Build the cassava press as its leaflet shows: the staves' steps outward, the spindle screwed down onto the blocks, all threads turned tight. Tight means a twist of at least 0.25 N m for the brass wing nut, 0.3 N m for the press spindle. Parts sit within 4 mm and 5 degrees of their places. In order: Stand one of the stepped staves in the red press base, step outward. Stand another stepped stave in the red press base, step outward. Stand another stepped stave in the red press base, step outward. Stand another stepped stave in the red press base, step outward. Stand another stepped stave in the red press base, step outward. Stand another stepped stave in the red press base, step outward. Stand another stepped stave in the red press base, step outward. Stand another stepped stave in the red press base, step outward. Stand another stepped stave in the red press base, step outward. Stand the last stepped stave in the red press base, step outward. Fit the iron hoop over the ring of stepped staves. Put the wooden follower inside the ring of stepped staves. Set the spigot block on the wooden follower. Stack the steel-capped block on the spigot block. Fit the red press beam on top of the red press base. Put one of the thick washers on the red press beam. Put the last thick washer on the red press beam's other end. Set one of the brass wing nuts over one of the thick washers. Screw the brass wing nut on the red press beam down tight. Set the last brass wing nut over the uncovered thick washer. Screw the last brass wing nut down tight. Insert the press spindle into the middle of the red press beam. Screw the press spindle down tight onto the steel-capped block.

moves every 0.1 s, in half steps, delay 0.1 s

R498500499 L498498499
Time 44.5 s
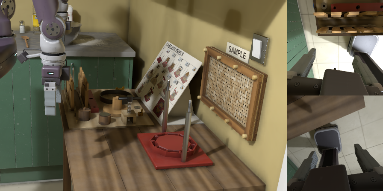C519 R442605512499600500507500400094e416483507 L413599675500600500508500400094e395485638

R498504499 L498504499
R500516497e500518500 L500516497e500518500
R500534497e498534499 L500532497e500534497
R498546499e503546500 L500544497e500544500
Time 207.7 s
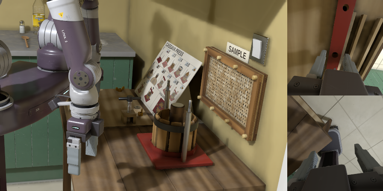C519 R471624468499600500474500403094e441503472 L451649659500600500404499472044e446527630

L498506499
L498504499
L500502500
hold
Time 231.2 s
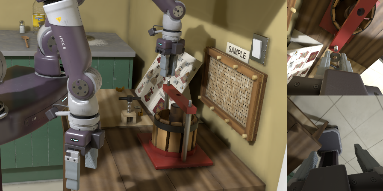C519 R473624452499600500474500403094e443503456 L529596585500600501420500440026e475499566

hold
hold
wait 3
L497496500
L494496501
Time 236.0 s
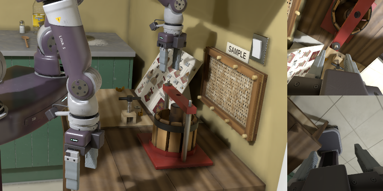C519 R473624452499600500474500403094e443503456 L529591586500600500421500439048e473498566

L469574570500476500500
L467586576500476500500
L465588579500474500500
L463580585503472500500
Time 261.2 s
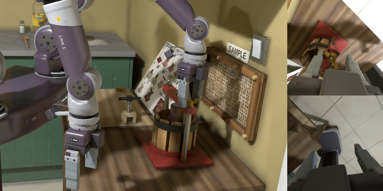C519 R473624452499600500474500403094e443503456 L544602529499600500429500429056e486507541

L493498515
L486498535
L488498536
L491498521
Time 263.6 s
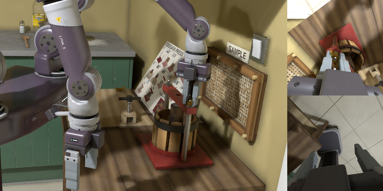C519 R473624452499600500474500403094e443503456 L544602533500600500412500547019e486507543

L497498500500536500500
L497498500500526500500
L497498500500522500500
L497498500500522500500
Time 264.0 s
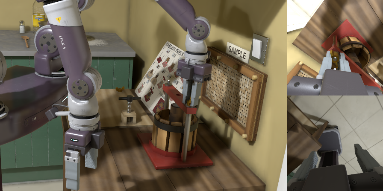C519 R473624452499600500474500403094e443503456 L544602533499600500425500566019e486507543

L497498500500522500500
L497498500500522500500
L497498500500522500500
L497498500500522500500
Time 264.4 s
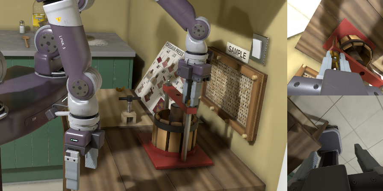C519 R473624452499600500474500403094e443503456 L544602533499600500432500573020e486507543

L497498500500522500500
L497498500500524500500
L497498500500524500500
L497498500500494500500
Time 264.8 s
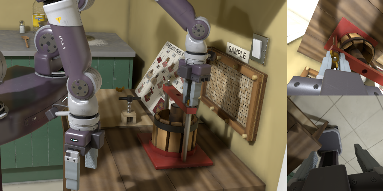C519 R473624452499600500474500403094e443503456 L544602533500600500440500580020e486507543

hold
hold
hold
hold
L497498500500500500521
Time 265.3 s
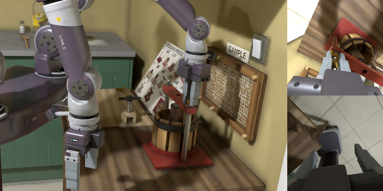C519 R473624452499600500474500403094e443503456 L544602533500600500438500578019e486507543

hold
hold
hold
L500490500
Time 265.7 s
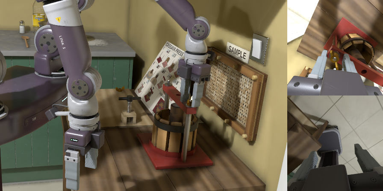C519 R473624452499600500474500403094e443503456 L544602533499600500438500578040e486507543

L498476499
L496466502
L495462506500498500500
L490470523500488500500
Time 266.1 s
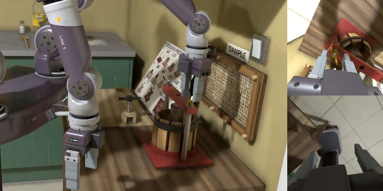C519 R473624452499600500474500403094e443503456 L544597533500600500438500578040e485505543

L480486545500478500500
L472500567500466500500
L464502586500456500500
L461502601500450500500
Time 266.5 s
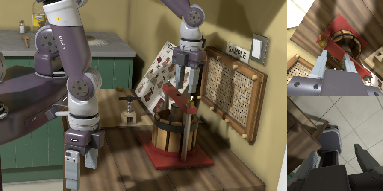C519 R473624452499600500474500403094e443503456 L540595545500600499423500564040e481502548

L456504610502444501500
L455504612502440501500
L455506609502440501500
L458506601502444501500
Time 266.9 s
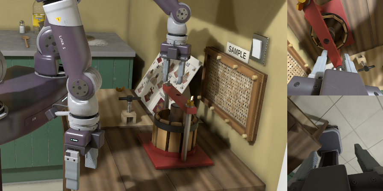C519 R473624452499600500474500403094e443503456 L531596569500600499403501525040e475499558

L462504592502450501500
L467508583502454501500
L470512575503458500500
L468522579504456501500
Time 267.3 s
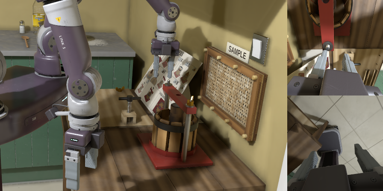C519 R473624452499600500474500403094e443503456 L524598589500600498401500487040e472499567

L464532590502450501500
L461540601502444501500
L460542605502442501500
L460542605503442500500
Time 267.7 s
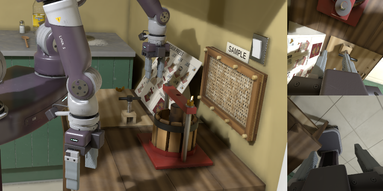C519 R473624452499600500474500403094e443503456 L516606610500600498413499450040e472502578

L457542606503442500500
L457544606502442501500
L458544604503444502500
L460542605504446501500
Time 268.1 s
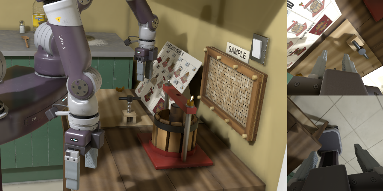C519 R473624452499600500474500403094e443503456 L508616633500600498444498417040e473511593

L460542605503446500500
L458542604503446500500
L457544606503446500500
L462540599503452500500
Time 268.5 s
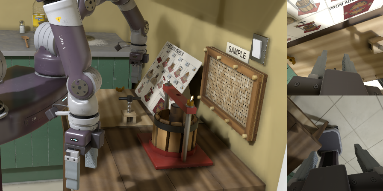C519 R473624452499600500474500403094e443503456 L499626656500600498482498402040e470524608

L467536586504458501500
L473528565504468501500
L482516544503478500500
L491508526503488500500
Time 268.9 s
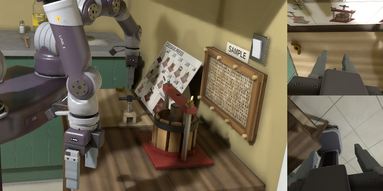C519 R473624452499600500474500403094e443503456 L493633674500600499510499401040e467539619

hold
hold
hold
L498498499500500500500
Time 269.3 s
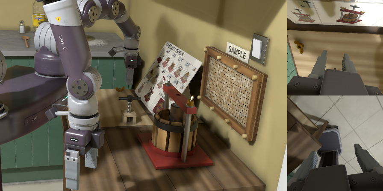C519 R473624452499600500474500403094e443503456 L492634676500600500514500401040e467542621

hold
L500498497 B500501500
L500498493 B499502500
L501498488 B498504500
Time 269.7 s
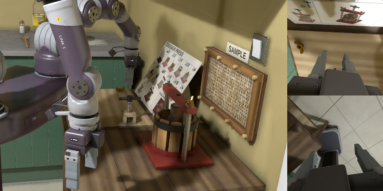C519 R473624453499600500474500403094e443503456 L493634676500600500514500401040e467542621

L503498487 B497506500
L502498484 B496507500
L502498481 B495508500
L504496478 B495510500
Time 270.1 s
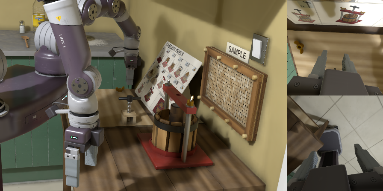C519 R472624456499600500474500403094e443503459 L493634676500600500514500401040e467540622

L504496475 B495511500
L505500474 B494511500
L506498472 B493512500
L506496469 B493513500
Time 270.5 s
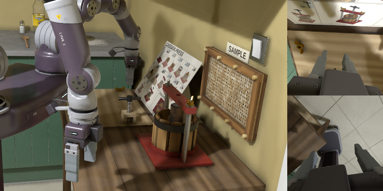C519 R471624461499600500474500403094e442503464 L493634676500600500514500401040e466537625

L504498468 B493514500
L506498469 B493514500
L507498468 B493514500
L507498468 B493514500
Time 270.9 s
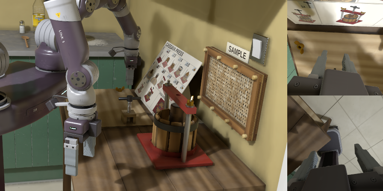C519 R469624468499600500474500403094e440503471 L493634676500600500514500401040e466533628

L506496469 B493514500
L505496471 B493514500
L505498471 B493513499
L505498474 B494512499
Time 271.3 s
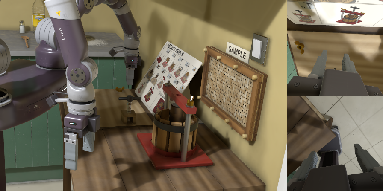C519 R468624474499600500474500403094e439503478 L493634676500600500514500401040e466529632

L505498474 B495511500
L505498476 B495509500
L505498481 B495508500
L502496484 B496507500
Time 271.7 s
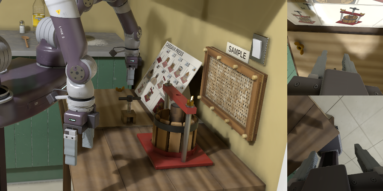C519 R467624479499600500474500403094e437503483 L493634676500600500514500401040e466527634

L500498487 B497506500
L500498490 B498504500
L500498493 B499503500
hold
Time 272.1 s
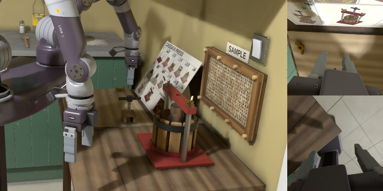C519 R466624482499600500474500403094e437503486 L493634677500600500514500401040e466526636

L500498497
hold
hold
hold
L493502510500496500500
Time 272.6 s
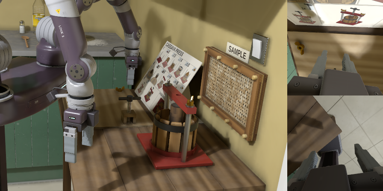C519 R466624482499600500474500403094e437503486 L493634676500600500514500401040e466526636

L489508522500488500500
L482516539500480500500
L475522556501474498500
L467528573501466498500
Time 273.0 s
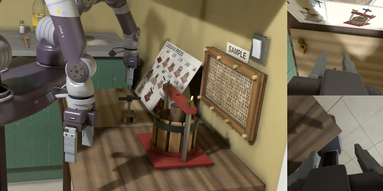C519 R466624482499600500474500403094e437503486 L491636682500600499522499402040e465530640

L463532582502462501500
L465530576502464501500
L471524564503470500500
L479516544503480500500
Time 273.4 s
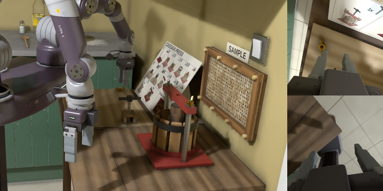C519 R466624482499600500474500403094e437503486 L484643698500600499547499412040e461543649

L485510526503488500500
L493504512503494500500
hold
hold
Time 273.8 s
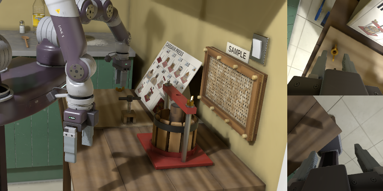C519 R466624482499600500474500403094e437503486 L481646705500600499556500417040e459549653

L498498499500500500500
hold
hold
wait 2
L500496497
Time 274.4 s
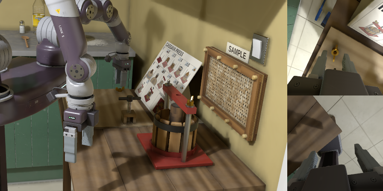C519 R466624482499600500474500403094e437503486 L481646706500600500556500417040e459549653

L501496498
L501498498
hold
hold
L497510498500500500488
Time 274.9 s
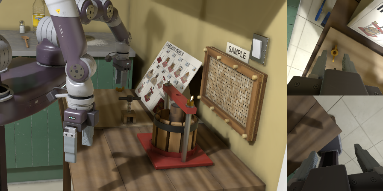C519 R466624482499600500474500403094e437503486 L482646706500600500556500417040e459549653

L495524496
L497528498
L497524500
L498518499
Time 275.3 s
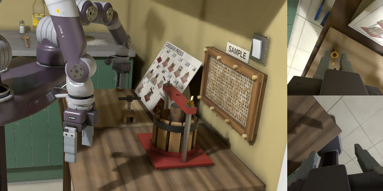C519 R466624482499600500474500403094e437503486 L481651705500600499556500417028e459553653

L498510499
L500504497
L498502499500498500472
hold
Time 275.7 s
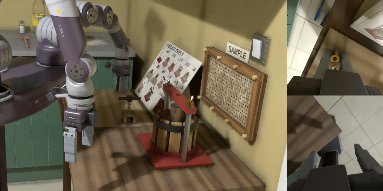C519 R466624482499600500474500403094e437503486 L481654705500600499556500417028e459555654

hold
hold
L500496497
L500484497
L501468496
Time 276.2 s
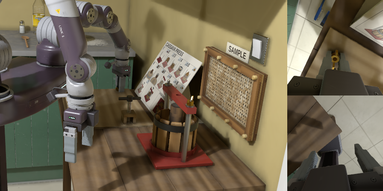C519 R466624482499600500474500403094e437503486 L481654705500600499557500418020e459556654

L505460486500504500500
L513460473500506500500
L530460450500512500500
L543458427500516500500
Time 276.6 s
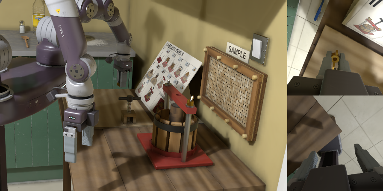C519 R466624482499600500474500403094e437503486 L484646701500600500554500416020e460548651

L551452410498520499500
L554448400497524500500
L554448396497526500500
L553448397497526500500
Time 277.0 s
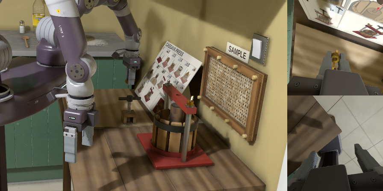C519 R466624482499600500474500404094e437503486 L495636681500600501540501408020e466532641

L552448396497526500500
L553448397498528499500
L552448396498530499500
L552448396497530500500
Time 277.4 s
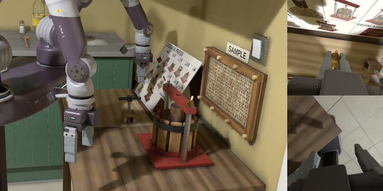C519 R466624482499600500474500403094e437503486 L506625659500600501520501402020e471519626

L549448396497530500500
L546450394497532500500
L540448392497532500500
L538448391498532499500
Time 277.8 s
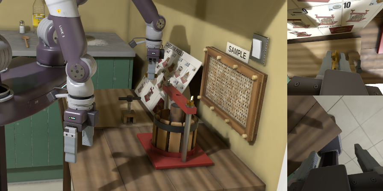C519 R466624482499600500474500404094e437503486 L517614635500600500496500400020e473510611

L535448391498534499500
L532446389497534500500
L531446387497534500500
L528450388497534500500
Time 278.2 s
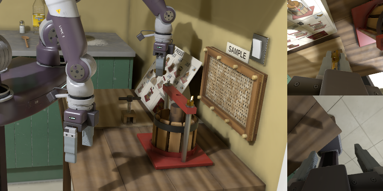C519 R466624482499600500474500403094e437503486 L524602611500600501471501404020e472503597

L527456392497532500500
L522464401499530502500
L518476421498526499500
L514490443498518499500
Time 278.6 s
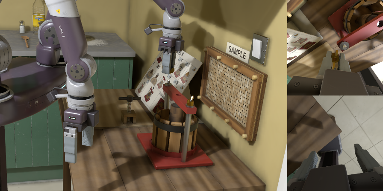C519 R466624482499600500474500403094e437503486 L530594589500600501449500414020e471500586

L506508469
L500518490498504499500
L498514499498502499500
hold
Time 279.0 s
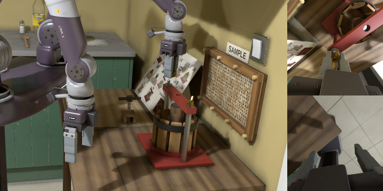C519 R466624482499600500474500403094e437503486 L531596583500600500444500417020e472501582

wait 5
L497498500
hold
hold
L496500502
L495504504
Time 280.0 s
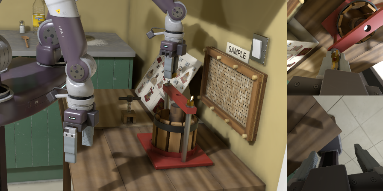C519 R466624482499600500474500403094e437503486 L531597583500600500444500417020e472501583

L494506501
L496506499
L497506500
L497508500
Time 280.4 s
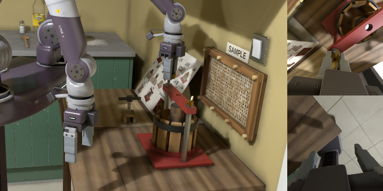C519 R466624482499600500474500403094e437503486 L530598583500600500444500417020e473501583

L497508500
L498508499
L498508499
L497506500
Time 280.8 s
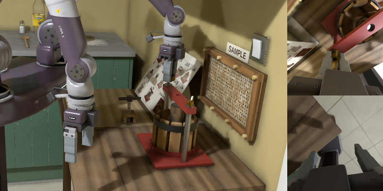C519 R466624482499600500474500403094e437503486 L530600583500600500444500417020e474502583

L498498499
hold
hold
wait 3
L500498500500508500500
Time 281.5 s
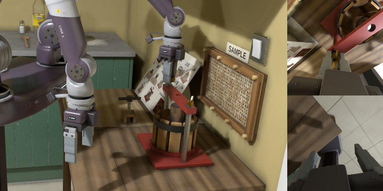C519 R466624482499600500474500403094e437503486 L530601583500600500444500417020e474502583

L500498500500546500500
L498498499500586500500
L498498499500606500500
L498498499500602500536
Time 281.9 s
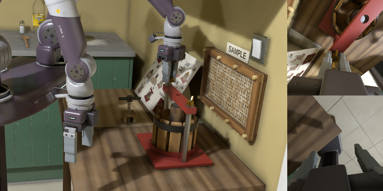C519 R466624482499600500474500403094e437503486 L530601583500600500419500441020e474502583

L498498499500562500500
L497498500500520500500
hold
L499498504
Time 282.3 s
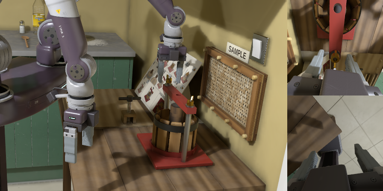C519 R466624482499600500474500403094e437503486 L530601583500600500401500486056e474502583

L508500529500494500500
L518502552500490500500
L530502550500490500500
L536500532500490500500
